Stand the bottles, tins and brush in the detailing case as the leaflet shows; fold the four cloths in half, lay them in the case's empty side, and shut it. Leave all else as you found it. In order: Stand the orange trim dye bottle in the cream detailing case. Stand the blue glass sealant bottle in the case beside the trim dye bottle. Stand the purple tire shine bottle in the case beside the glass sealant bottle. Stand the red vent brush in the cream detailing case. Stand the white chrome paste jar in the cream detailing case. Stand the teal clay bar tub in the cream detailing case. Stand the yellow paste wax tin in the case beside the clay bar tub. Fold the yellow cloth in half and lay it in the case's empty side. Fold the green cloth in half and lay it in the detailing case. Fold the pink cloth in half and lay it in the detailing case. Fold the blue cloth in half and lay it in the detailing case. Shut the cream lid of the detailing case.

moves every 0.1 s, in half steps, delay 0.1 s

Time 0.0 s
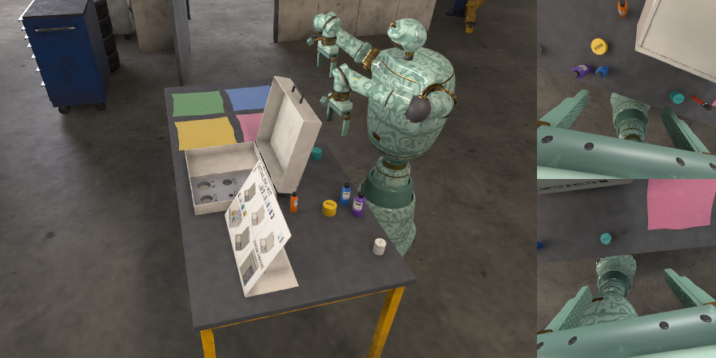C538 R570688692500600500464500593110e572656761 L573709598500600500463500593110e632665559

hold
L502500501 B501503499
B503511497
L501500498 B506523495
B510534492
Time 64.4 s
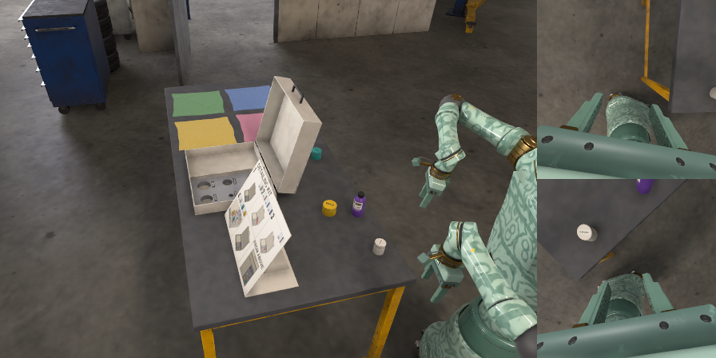C538 R644741526483598504523500597049e677678592 L621741428487599500497499600070e645694358

B499479520
B499485515
B499490510
hold
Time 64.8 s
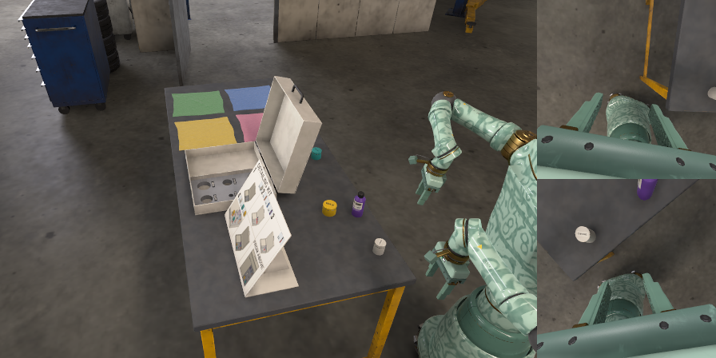C538 R642742529482598503519500598049e673678595 L624741430487599499493500600070e651694360

B501496501
B503493502
B504486504
B505480506
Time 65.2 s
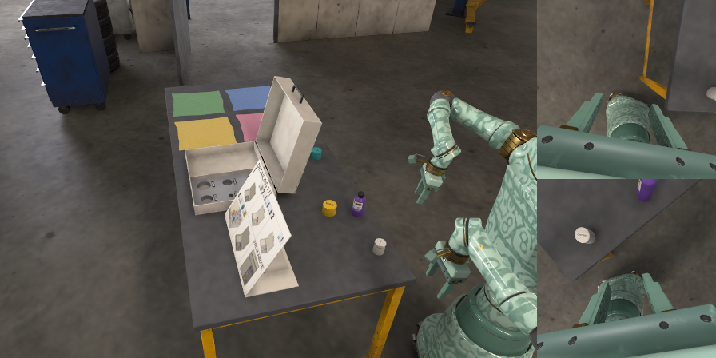C538 R641741531482598504518500598049e670678599 L624742432487599500492499600070e652694363

B507473507
B509468509
B511462511
B513457512
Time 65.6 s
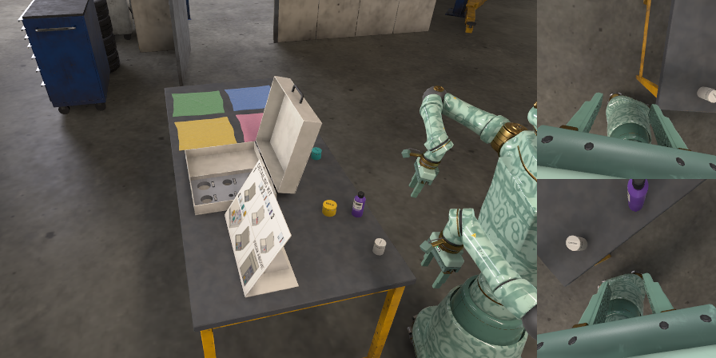C538 R638741540482598503516500599049e667678607 L624741441487599499490499599070e652694371

B514452513
B515448515
B517444517
B518440517
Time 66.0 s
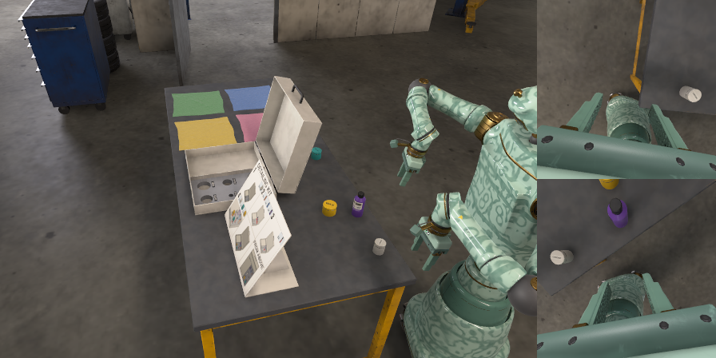C538 R631741560482598502511500599049e655678630 L621741460487599499485499599070e653694394

B519436518
B519434519
B520432520
B521430520
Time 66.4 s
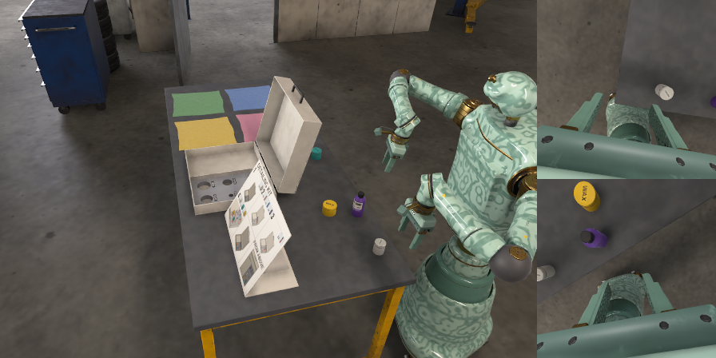C538 R622741580482598501506500600049e645678648 L617741480487599498480499598070e652694412

B521429520
B522427521
B521428520
B521428520
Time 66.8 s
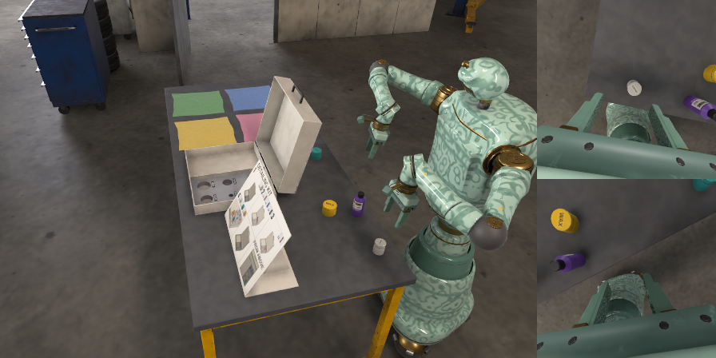C538 R609741605482598500500500600049e628678673 L610741504487599497474499597070e650694438

B521429520
B521430520
B520432520
B519435519
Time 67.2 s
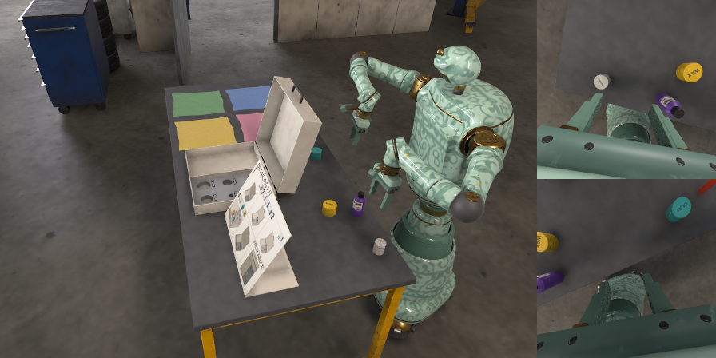C538 R596742628482598499495500600049e611678697 L602741527487599496469500595070e646694464

B519437518
B518441516
B516445515
B514450514
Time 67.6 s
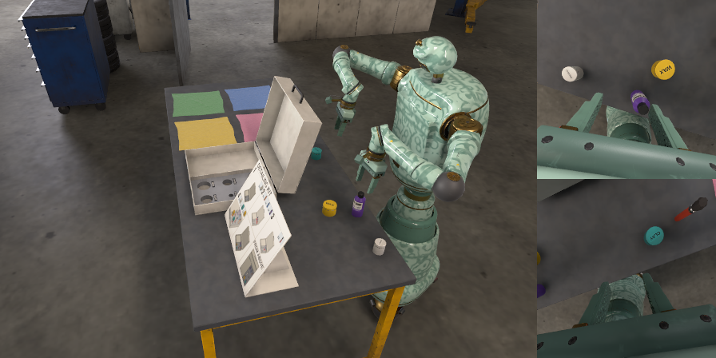C538 R581742650482598498489500599049e590678722 L594741550487599495463500593070e640694492

B513454514
B512459512
B511464510
B509470508
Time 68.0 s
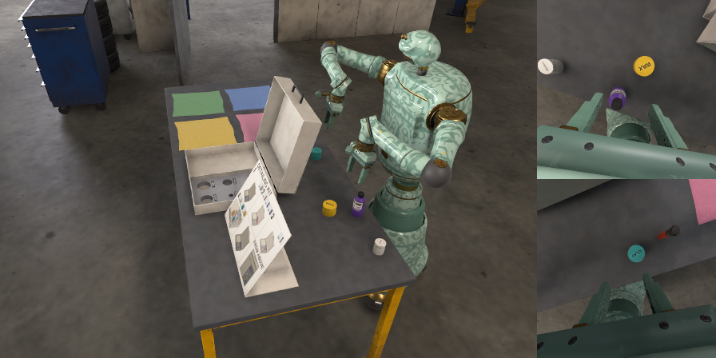C538 R572742662482598497485500599049e578678735 L588741563488599495460500592070e636694507

B507475507
B505481506
B503488504
B502494502
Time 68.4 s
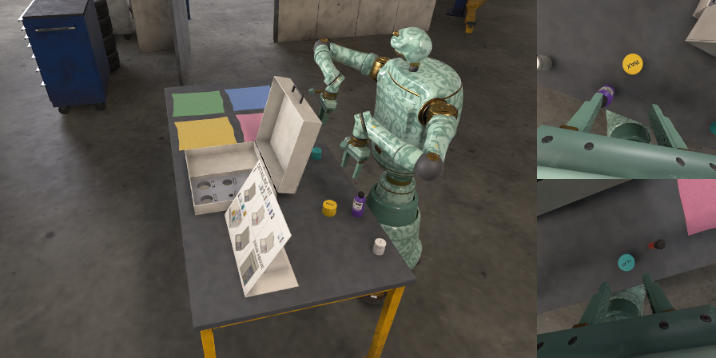C538 R567742668482598497484500599049e572678741 L585741569488599495458500591070e634694514

hold
hold
hold
hold
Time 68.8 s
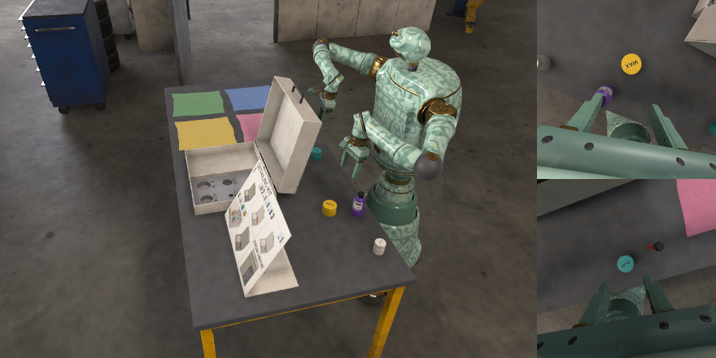C538 R567741668482598497484500599049e571678742 L585741569488599495458499591070e634694514

R497504506500496502500 L504504499
R493508513499490504500 L511508496500502500500
R487516526497482507500 L518516493500506502500
R481524535494476509500 L524522492500508502500
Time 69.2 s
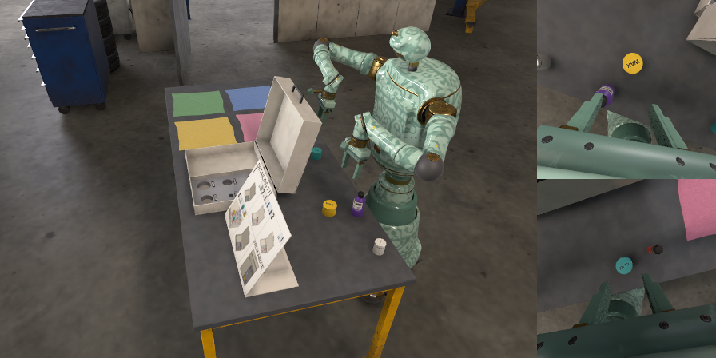C538 R565743671480598495476500597049e574680746 L587743568487599495460499592070e636695513

R478528540494472511500 L531526490500508502500
R477530542495470513497 L531528488498510502500
R475530542495470513500 L531528488498510502500
R475530542493470513500 L531528488500508502500
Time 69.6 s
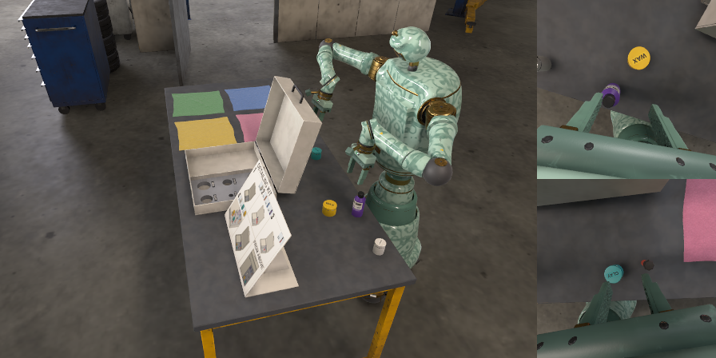C538 R560750680473595486456501590046e584685758 L593749566485599495466500594070e644698511

R478534539493472515500 L531528488500508502500
R482540531491472517497 L531528488500510502500
R486550522489476516500 L531528488498510502500
R489552512489480516500 L529524489498508500500
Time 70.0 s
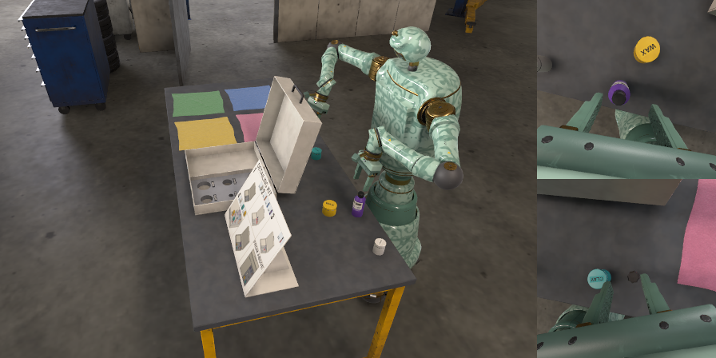C538 R556757686468591475440501580043e593689766 L598755564484599496472499596070e650700509

R495542505491486515500 L522518494500504500500
R497528504492492511500 L513512494500502500500
R500514502495496505500 L507506497500502500500
hold
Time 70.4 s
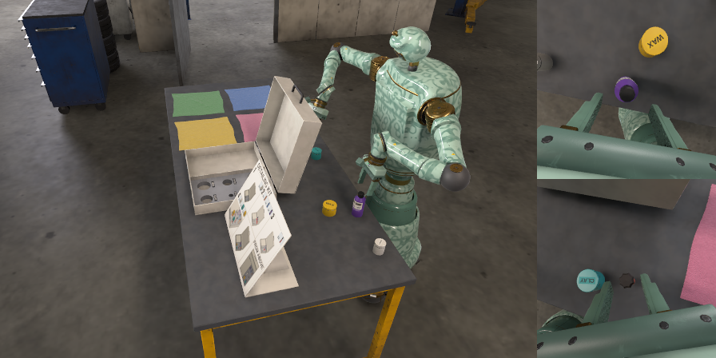C538 R555765687463587467433500574043e599693769 L602758562483599496475500597070e656700508

hold
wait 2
R500504498 L500506500
R498512498 L498516500
R495524495 L494532499
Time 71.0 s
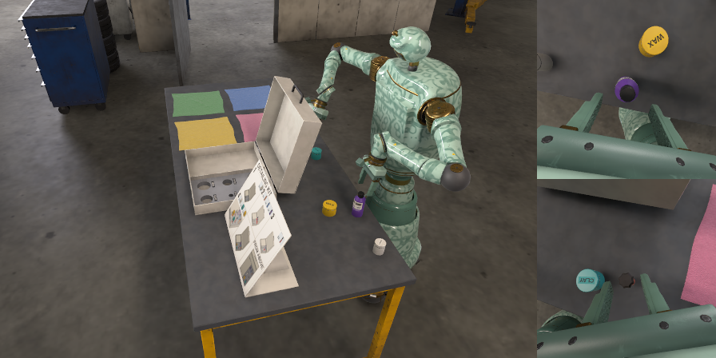C538 R555766687463586466433500574043e599693769 L602759562483599496475500597070e656701508

R491534494502500500497 L492544498500500502497
R491540494 L491550496
R491540494 L493550496
R491540492 L492548498
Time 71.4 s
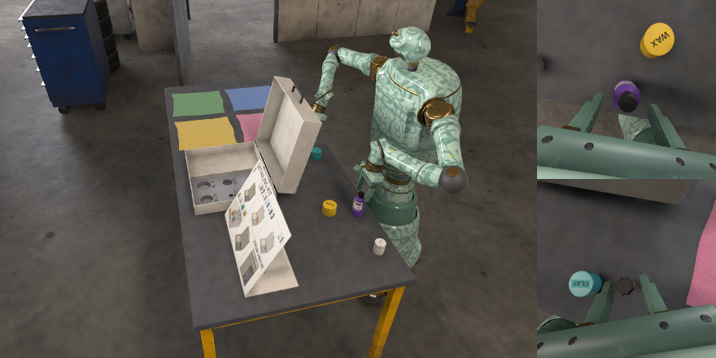C538 R553774686463587467433500574040e594696766 L600769561483598495475500597067e656706509

R493536493 L492546498
R495528495 L494536499
R496518497 L498522500
L500508500
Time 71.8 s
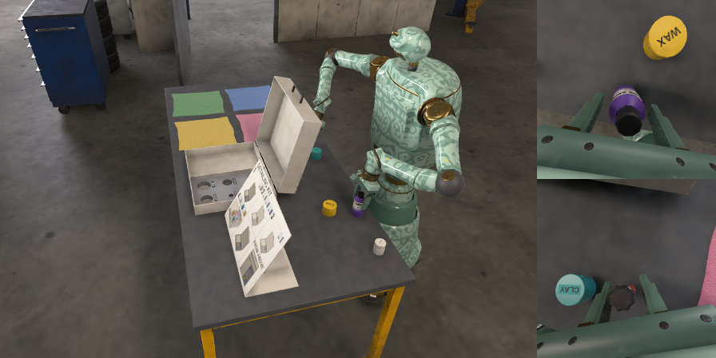C538 R551781684463587467433500574040e591699763 L599777561483598495475500597067e655709510

L500502500
hold
hold
R502500500500500500497 L500500500500500500497
hold
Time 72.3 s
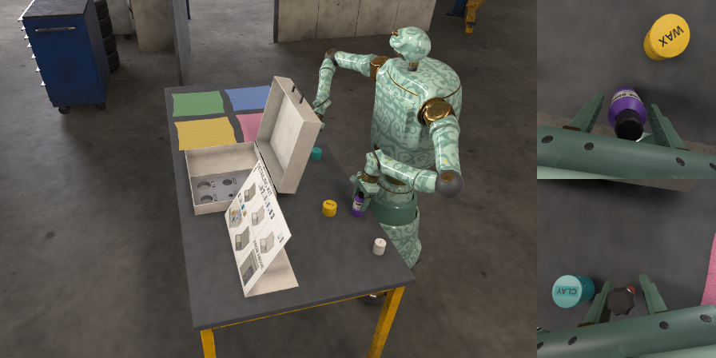C538 R551781684463587467433500574040e591699763 L599778561483598495475500597067e655710510

R500500500500500500497 L502498500500500500497
L502498500500500500497
R500498500500500500497 L500498500500500500497
L500500500500500500497
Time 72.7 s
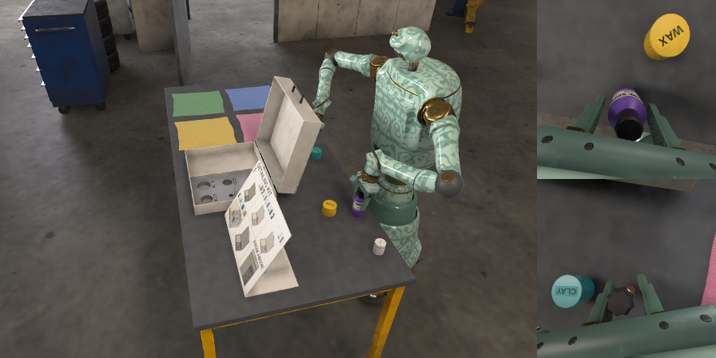C538 R551781684463587467433500574031e591699763 L599778561483598495475500597060e655710510

R502498500500500500497 L500500500500500500497
L502500500500500500497
R500500500500500500497 L502498500500500500497
L500498500500500500497
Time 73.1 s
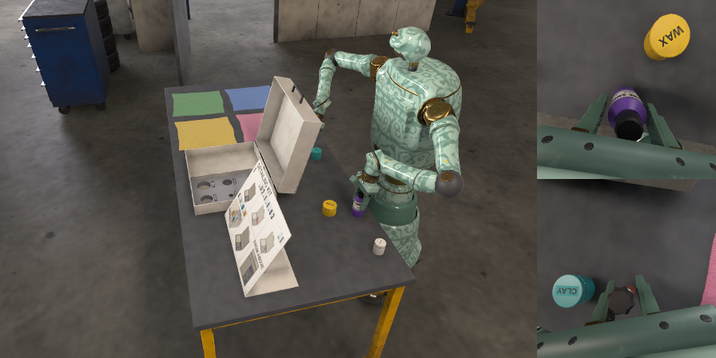C538 R551781684463587467433500574025e591699763 L599778561483598496475500597054e655710510

R500500500500500500497 L500500500500500500497
L500500500500500500497
R502498500500500500497 L502500500500500500497
L500498500500500500497
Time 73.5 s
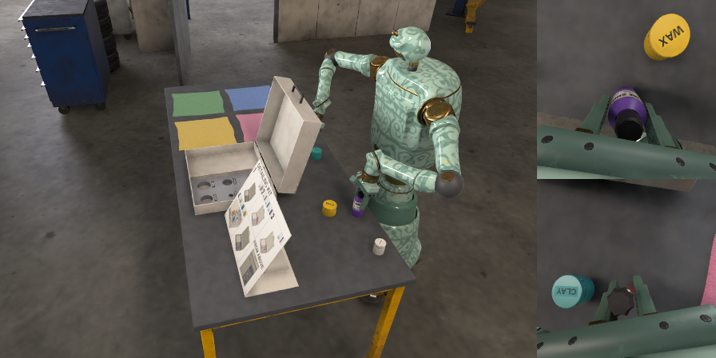C538 R551781684463587467433500574019e591699763 L599778561483598496475500597048e655710510

R500500500500500500497 L500500500500500500497
R500500500 L500500500500500500497
R500500500500500500497 L500500500500500500497
R500500500500500500497
R500500500500500500497 L500500500500500500497
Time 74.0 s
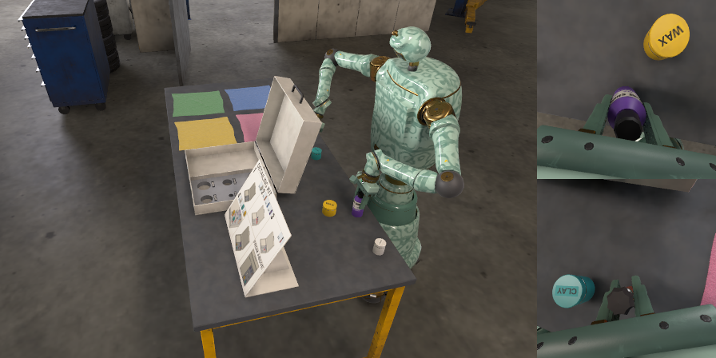C538 R551781684463587467433500574018e591699763 L599778561483598496475500597044e655710510

R500500500500500500497 L500500500500500500497
R500500500500500500497 L500500500500500500497
L500500500500500500497
L502500500500500500497
L502500500500500500497
R500498500 L500498500
R500490500 L500488500500500500497
R500476500 L500474500
R498456500 L498450500
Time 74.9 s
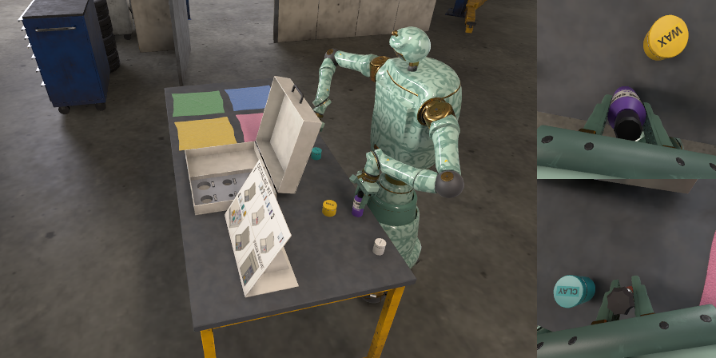C538 R551779684463587467433500574018e591698764 L599776561483598496475500597044e655709510

R494438497e507472507 L494430499
R491430492500502500500e503472505 L491420502500502500500
R490428488500504500500e500474502 L485418503500504498500
R488430479500506500500e489476494 L478420508500506498500
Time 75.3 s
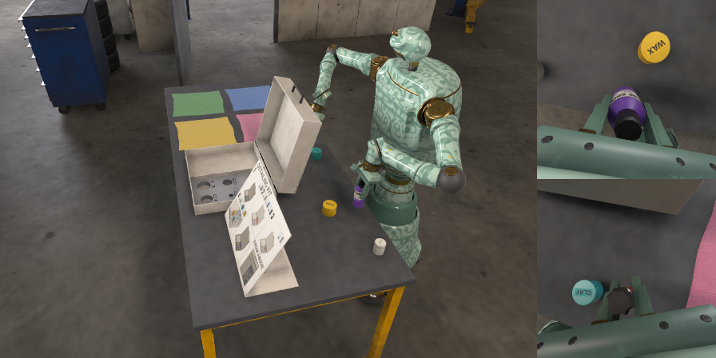C538 R550767683463587467434500575018e592694765 L597762561483598496476500597044e654704509

R485432473500508500500 L469424512500506500500
R484438466500510500500 L463430513500508500500
R484444466500510500500 L462436515500508500500
R489458475500508500500 L469452512500506500500
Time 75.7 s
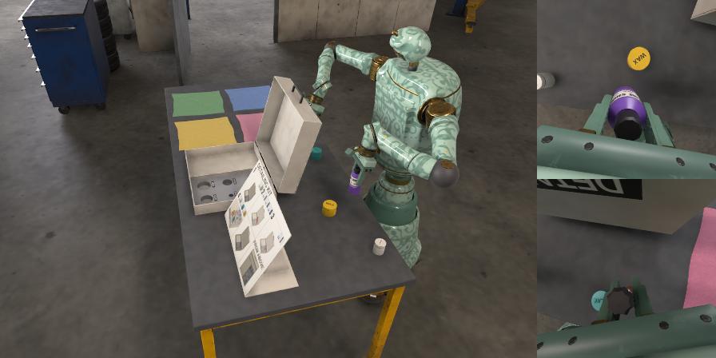C538 R547752676461587470439500579018e587688761 L590745564483599497482500598044e645697510

R493470484 L480468508500504500500
R498486491 L493484503
L500494502500502502500
hold
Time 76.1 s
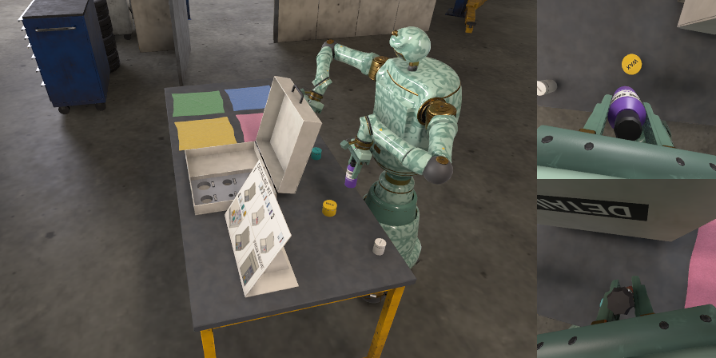C538 R545748674460587470441500580018e585686759 L587741565483599497484500599044e642695511

L500498500
L500498500500500500497
hold
L500500500
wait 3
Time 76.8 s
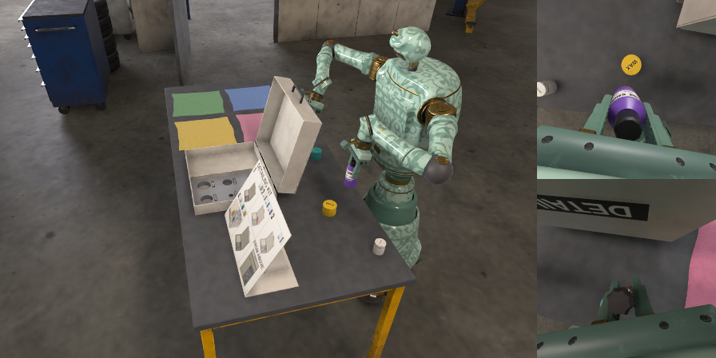C538 R545748674460587470440500580018e585686759 L587742565483598497485500599044e642696511

hold
B499503499
B498507498
B497511497
B496514496
B494517495
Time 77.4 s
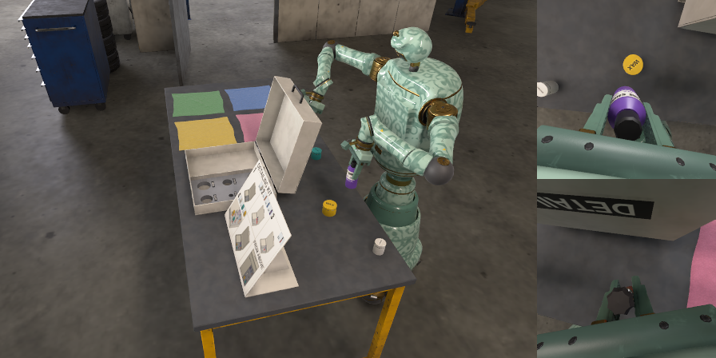C538 R547748672460587471441500581018e588686756 L588742563483598497485500599044e643696508

B493520494
R502498500 B492524494
B491528493
B491531492
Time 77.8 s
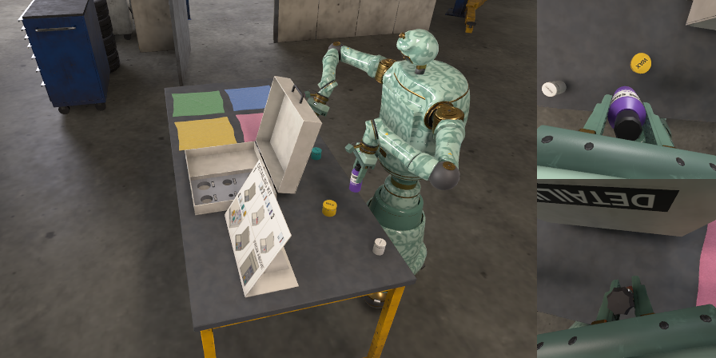C538 R553748666459587471442500582018e596686749 L592742556483598498487500599044e646696499

B490533491
B489536490
B488538489
B487541488
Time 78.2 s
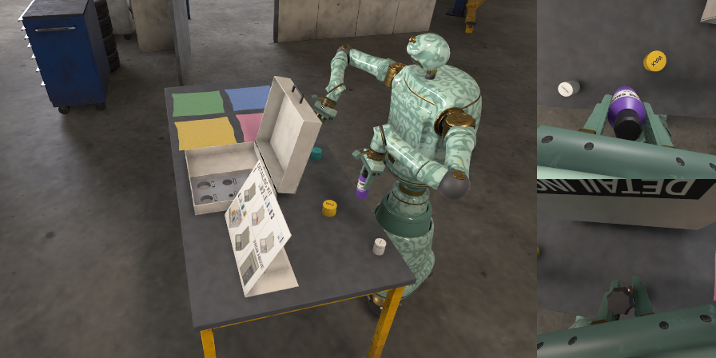C538 R560748658459587472444500583018e604686741 L596742547483598498489500599044e648696490

B486544488
B486546487
B485548487
B485549486
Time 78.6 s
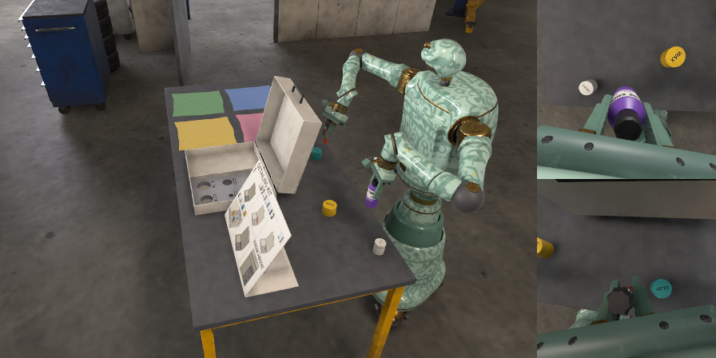C538 R570748645458587474447500585018e617686727 L603742533483598499493500600044e653696475

B484551486
B484553485
B484553485
B483555485
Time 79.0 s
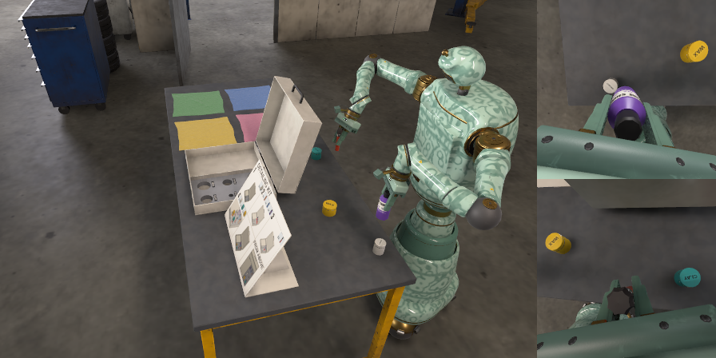C538 R582748630457587476451500587018e632686710 L609742517483598500497500600044e657696456

B483555485
B483556485
B483555485
B483556484
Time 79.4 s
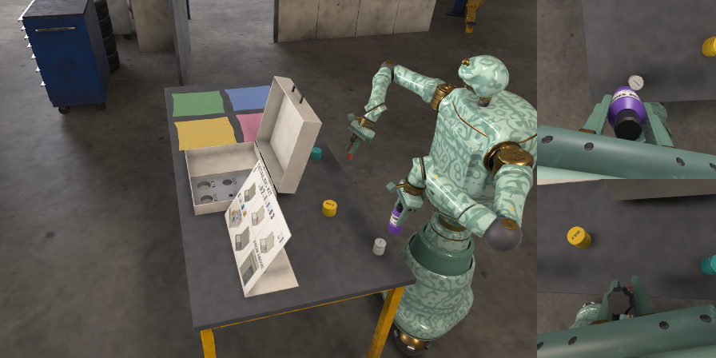C538 R595748611455587478455500589018e651686685 L617742496482598500502500600044e662696431

B483555484
B483555485
B483554485
B484553485
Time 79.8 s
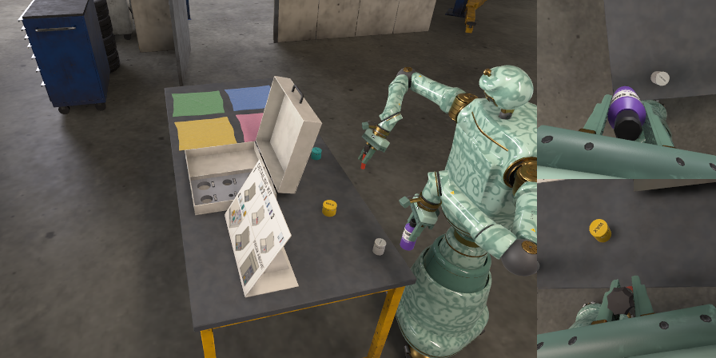C538 R606748593454587480459500591018e665686665 L623742478483598501506500600044e665696411

B484552486
B484551486
B485549486
B486548487
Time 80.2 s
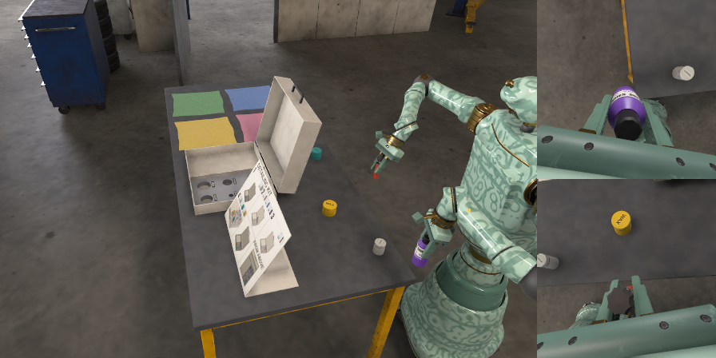C538 R616748576454587482463500593018e678686646 L627742460483598502511500599044e666696392

B486545488
B486543488
B487540489
L502498500 B489538490
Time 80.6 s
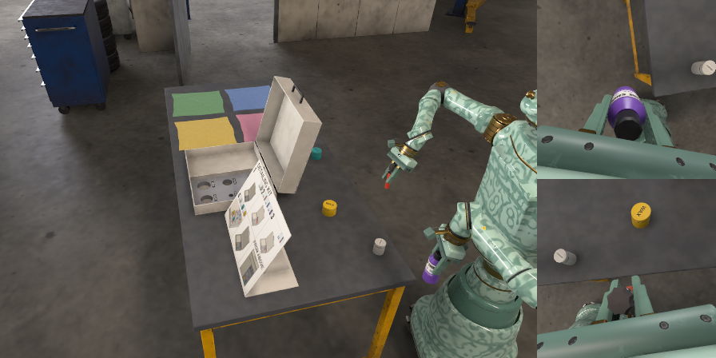C538 R623748561453587484467500594018e687686629 L631742445483598503514500599044e667696375

B489535490
B490532491
B491530492
B492527493
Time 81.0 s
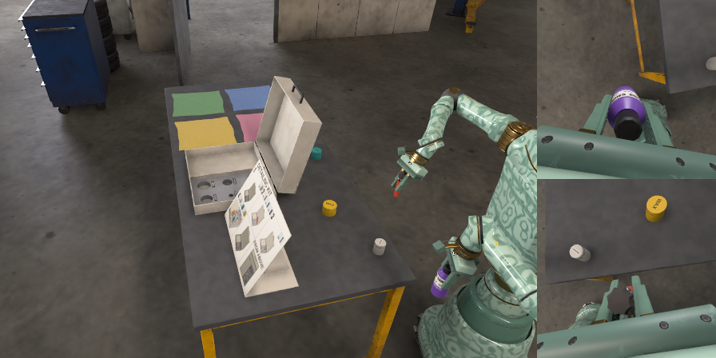C538 R628748551453587485469500595018e693686619 L632742434483598503517500599044e667696366

B493523493
B494519494
B495516495
B495512497
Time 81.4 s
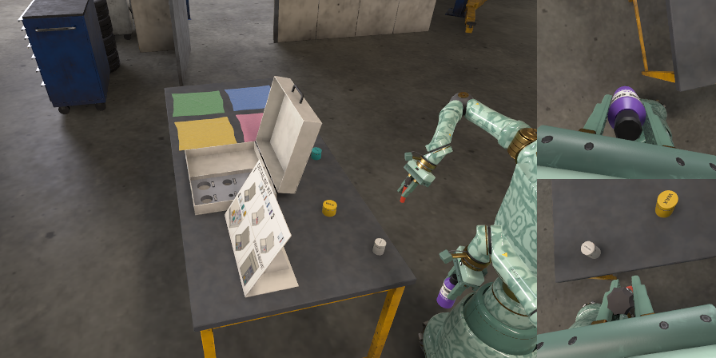C538 R632748542452587486471500596018e699686608 L634742425483598504519500598044e667696355

B497509498
B498506499
B499503499
B500503497
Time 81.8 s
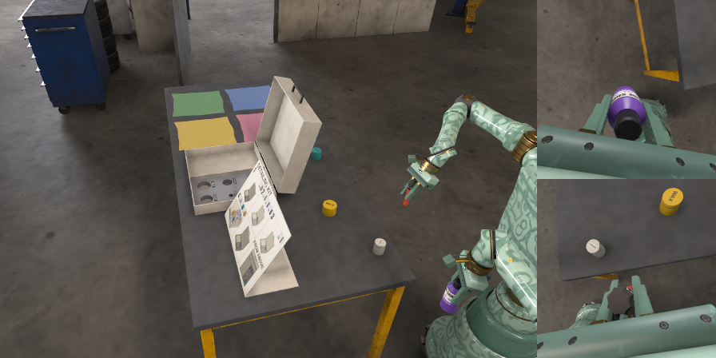C538 R633748539452587486472500596018e700686605 L634742422483598504520500598044e668696353

B501508492
B501514487
B501521482
B501526477
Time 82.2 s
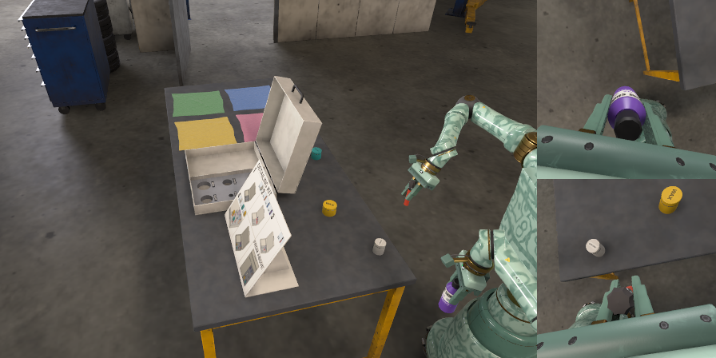C538 R634748539452587487474500597018e702686603 L633742422483598504522500598044e664696351

B502531472
B503536468
B503541463
R499498498500502500500 B503545459
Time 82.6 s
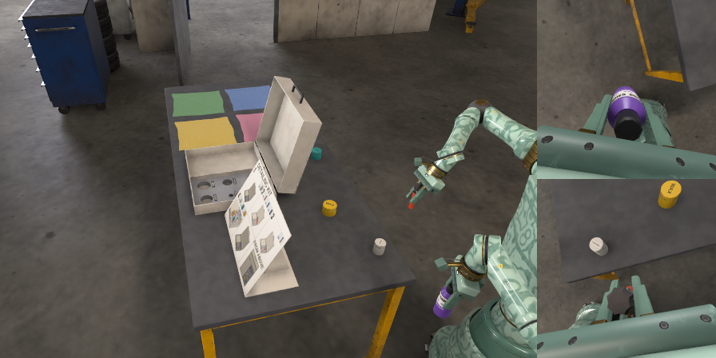C538 R638748533451587491483500598018e713686590 L626742417483598505530500595044e649696343

B504549456
B505553453
B505557449
B505560446
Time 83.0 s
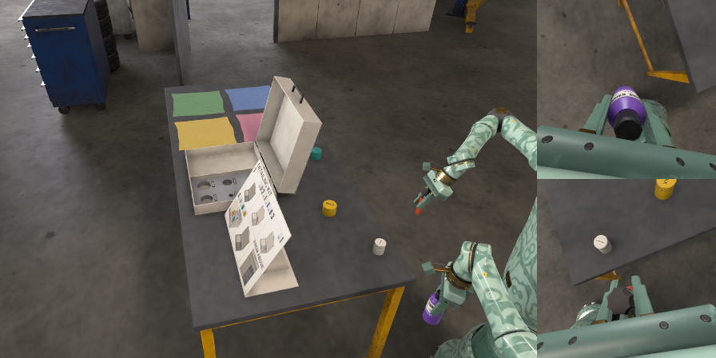C538 R643748526450587498497500600018e725686570 L615742412484598507543500590044e627696335

B505561445
B506563443
B506564443
B506565442
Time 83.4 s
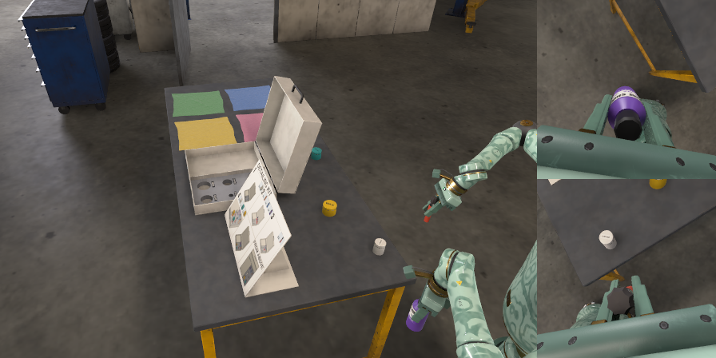C538 R647748515450587507513500599018e736686545 L601742407486598510557500582044e600696330

B506565442
B506565441
B506563443
R500500500 B506562445
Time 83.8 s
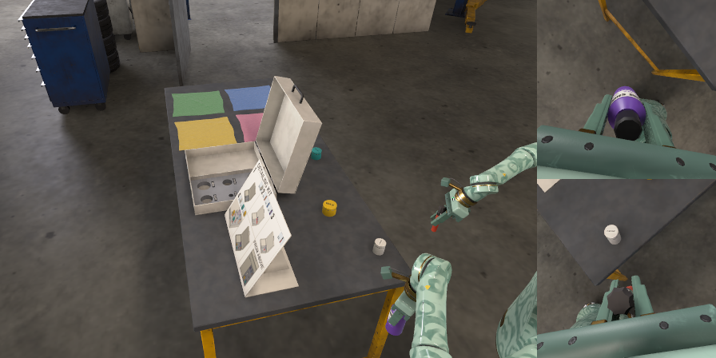C538 R649748503452587515530500595018e742686518 L586742405488598512570500571044e572696329

B506561446
B505558448
B505556450
B504552453
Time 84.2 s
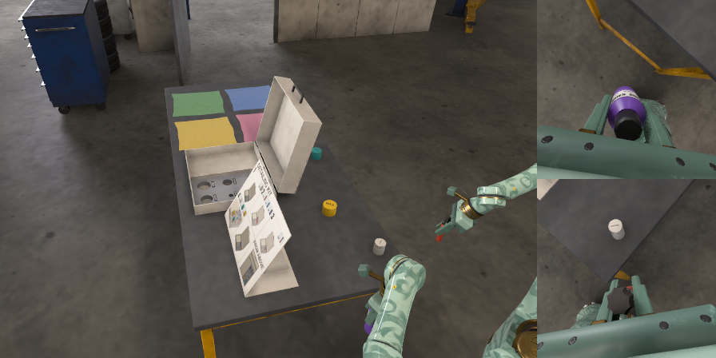C538 R650748492455587522545500589018e744686493 L572742405490598514581500559044e546696332

B504548456
B503544461
B503540465
B502534469
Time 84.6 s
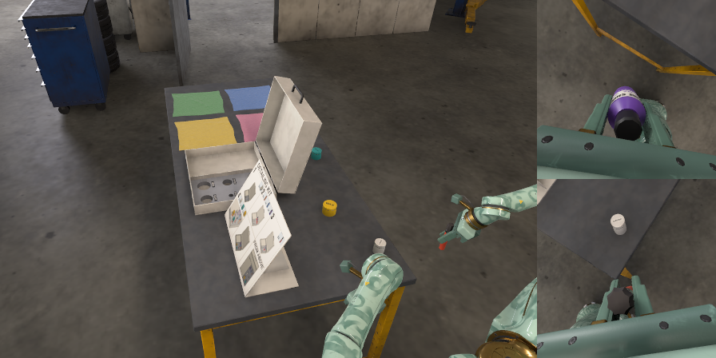C538 R649748484458587527554500584018e743686478 L562742407491598515587500550044e531696336

B502529473
B501524479
B501519484
B501513489
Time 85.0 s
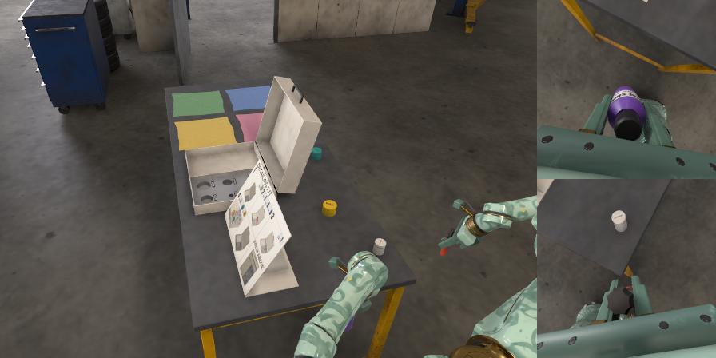C538 R648748479461587531561500579018e741686463 L554742409493598516591500542044e517696341

B501507494
B500503497
B500504498
B500509497
